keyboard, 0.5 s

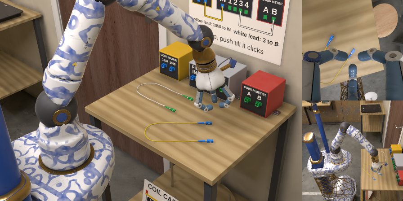R 172 738 1085, 22 97 7, -1 7 -100, 24, tips 0 -20 133, 17 10 132, -17 10 132. Base. Camera 868, -2 55 84, 100 4 0

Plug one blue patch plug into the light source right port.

> a36 f68 w73 k3 e3 j6
